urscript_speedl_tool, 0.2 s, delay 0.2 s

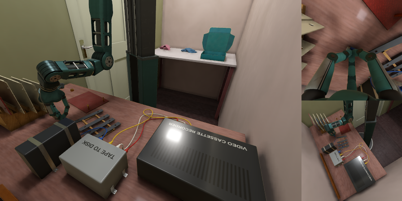R -430 409 521, 4 100 -2, 89 -4 -46, 0, tips 0 -7 153, 7 4 153, -6 3 154. Base. Camera 438, 0 52 85, 100 -1 0

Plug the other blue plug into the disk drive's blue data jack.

speedl(in_tool([0.002, -0.003, 0.006, 0.00, 0.00, 0.00]), a=5)
rq_move(255)
set_thumb([0.000, 0.000, 0.000])
set_index([0.000, 0.000, 0.000])
set_middle([0.000, 0.000, 0.000])
set_base([0.000, 0.000, 0.00])
